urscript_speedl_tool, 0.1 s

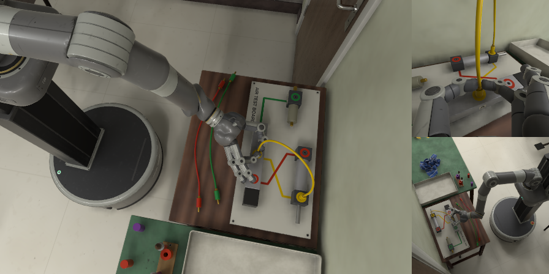R 146 922 282, 78 38 -50, -55 1 -84, 3, tips 0 -16 156, 30 94 176, 0 11 158, -30 99 174. Camera 1008, -3 94 34, 100 3 0

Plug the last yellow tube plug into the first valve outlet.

speedl(in_tool([-0.026, 0.002, 0.007, 0.00, 0.00, 0.00]), a=5)
rq_move(255)
set_thumb([0.000, 0.000, 0.000])
set_index([0.000, 0.000, 0.000])
set_middle([0.000, 0.000, 0.000])
set_ring([0.000, 0.000, 0.000])
